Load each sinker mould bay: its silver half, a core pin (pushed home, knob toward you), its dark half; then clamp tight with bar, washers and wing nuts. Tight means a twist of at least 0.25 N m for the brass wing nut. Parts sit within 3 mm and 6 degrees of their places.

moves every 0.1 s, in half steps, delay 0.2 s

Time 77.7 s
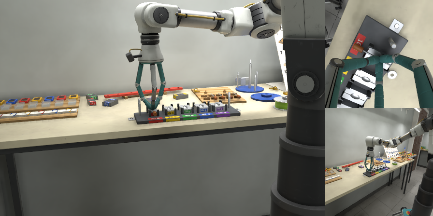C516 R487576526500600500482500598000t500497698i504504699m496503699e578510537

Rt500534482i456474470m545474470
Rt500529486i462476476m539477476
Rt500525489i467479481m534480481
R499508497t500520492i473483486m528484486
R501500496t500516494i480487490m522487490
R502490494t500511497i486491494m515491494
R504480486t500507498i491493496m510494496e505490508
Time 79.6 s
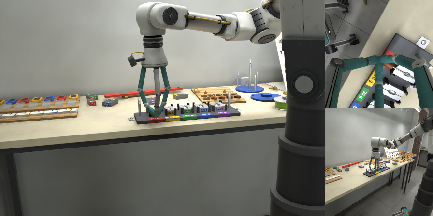C516 R491578510500600500482500598000t500496700i505504700m495503700e578514534

R498498506i494496497
R498498506t500505498m507497497
R498498506t500505498
Rt500505498
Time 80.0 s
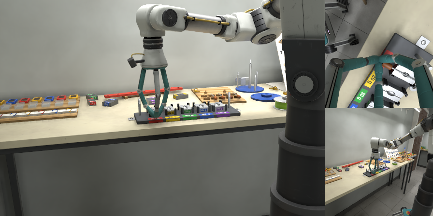C516 R490578511500600500481500598000t500495700i505503700m494503700e578514534

Ri494498498
hold
Rt500505498m506499498
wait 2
R499498504
Ri495499498
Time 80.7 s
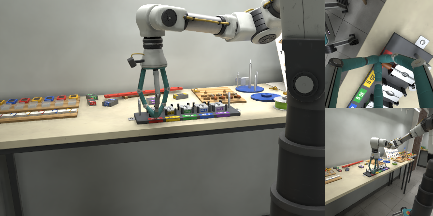C516 R490578511500600499481501598000t500494700i505502700m494502700e578514534

R500498507t500505498
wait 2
Rt500505498i495500498
hold
Rm506500498
hold
Rt500505498
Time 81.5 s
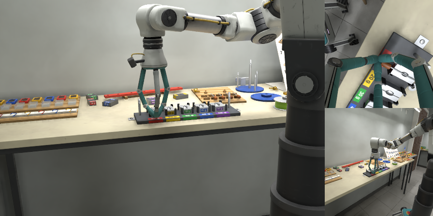C516 R490578511500600499481501598000t500494699i505501699m494501699e578514534

Ri495501498
R498498506
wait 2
Rm506501498
Rt500504498
hold
R499496504
Rm505499498
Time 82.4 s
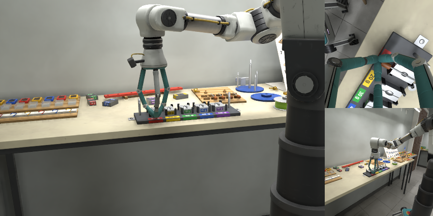C516 R490578512500600500481500598000t500494698i505503699m495503699e578514535

hold
R502498494t500488501i509507501m492507501
R502498487t500487501i510508501m490507501
R505490482t500490501i509506501
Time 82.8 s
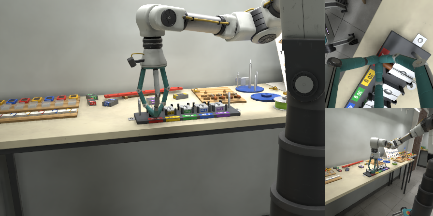C516 R490578513500600500482500598000t500494698i505504699m494503699e578514535

R502478482m496502500
R500456488503500502500t500501500i500499499m500500499
R495432492508500503500m501499499e487470516
R489424495521500504500i499499500m501499500e475450524
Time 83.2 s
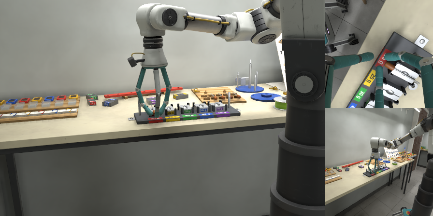C516 R490577511500600500482500598023t500482699i515510700m485510700e578514535

R482434495534500506500t500501500i500499500e457444522
R482466495539500506500m501499500e458450518
R486510496i500499500e473470509
R492532497t500501501i499499501m501499500e491488503
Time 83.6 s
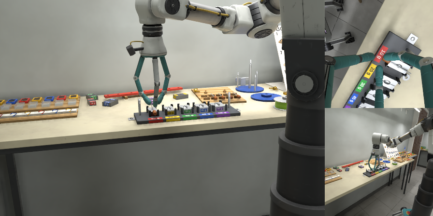C516 R488567511498599511482489598020t500484699i514509699m486509700e573507537

R498530499i499499500
Rt500501500
hold
hold
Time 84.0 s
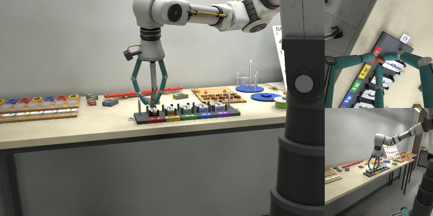C516 R487570512496598520482479596018t500485700i513508700m487508700e571505538

hold
R509512508500502500500
R516526520500504500500
R517540521
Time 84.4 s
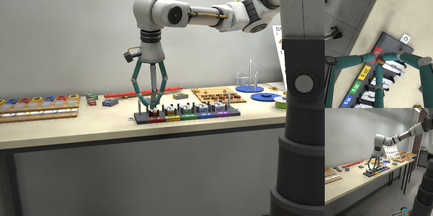C516 R487571512496598520482479596017t500485699i513508699m487508700e571505538

R514544516500504500500
R508532505
R503518502
hold
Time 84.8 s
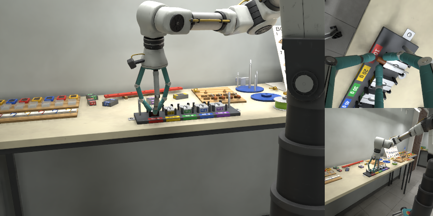C516 R489577515497598520484480597017t500485699i513508699m487508700e575507538

hold
hold
hold
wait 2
Ri500501501
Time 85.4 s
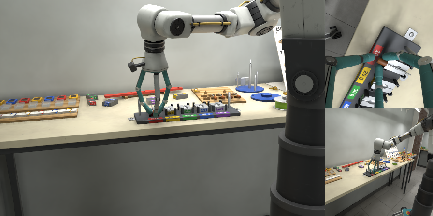C516 R490578515497598520484480597017t500485699i513507700m487507700e575508538

hold
Ri500502501m499500500
Ri500502500
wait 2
Rt500504500i497499501m503498501
Ri496500501
Rm504498500
Ri495500500m505497499
Ri494500499m506498498
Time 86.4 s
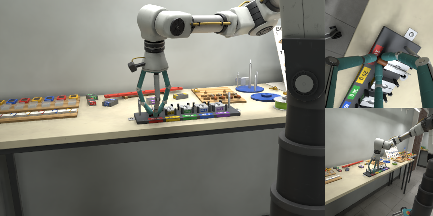C516 R490578515497598520484480597012t500489699i511506701m489506701e575508538

Ri492500499m507498498
Ri491500497m507498498
Ri490500497m508499498
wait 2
Rm509500497
R501494498i492500498
R501492498
R501488498
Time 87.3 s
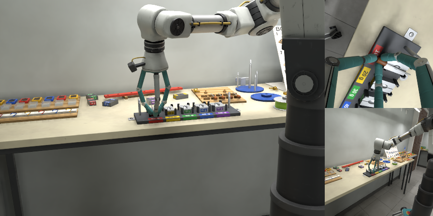C516 R490578515497598520484480597010t500489699i510505701m490506700e575508538

R499484497
R499482497
R499482497
R501484496m503499499
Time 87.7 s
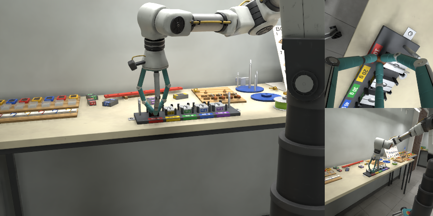C516 R490576515497598520484480597006t500489699i507506700m494506699e575507538

R502486494i495500499m503499499
R502486489
R502488482i496500499
R504490472
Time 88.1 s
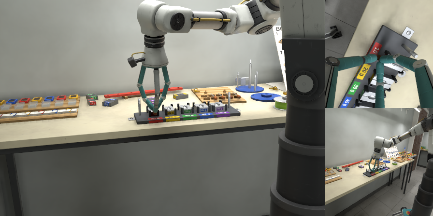C516 R490574515497598520484480597004t500489699i505506700m495506699e575507538

R510498459502498501500
R514506449502496501500e496508495
R513508458e498506496
R509504472500496500500e498502499
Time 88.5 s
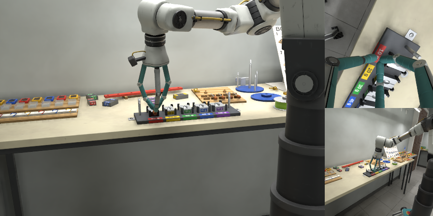C516 R491574510496598521484479596004t500489699i505506700m495506699e574508537

hold
hold
hold
R499498497
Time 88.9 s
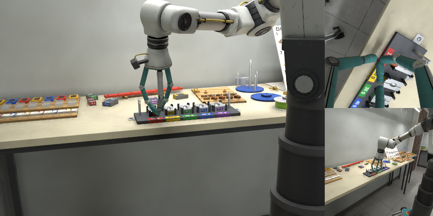C516 R492574507496598520482479596004t500489699i505506700m495506699e574508537

R498498499t500499500i506500499m495500501
R490494508t500496500i508502499m492502501
R485490516t500496500i507502500
R478486524
R479486525
R484490518i501500500
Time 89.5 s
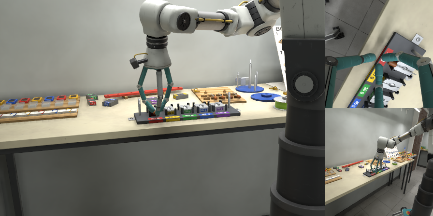C516 R490574508496598520482479596016t500485699i512507699m488507700e573507537

hold
R496496502
hold
hold
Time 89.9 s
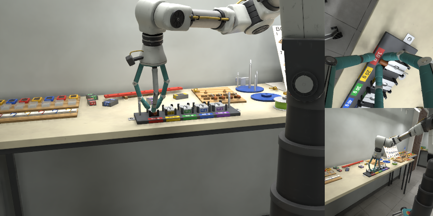C516 R488573511496598520482479596017t500485699i513507699m487508700e572506538

R506506509
R512516518
R516528520
R512532515
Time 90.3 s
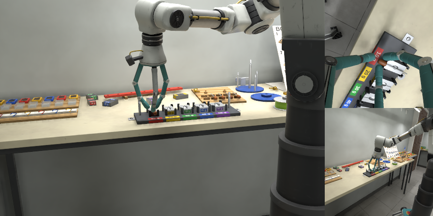C516 R488573513496598520482479596017t500485699i513507699m487508700e573506538

R507524507
R503514502
hold
hold
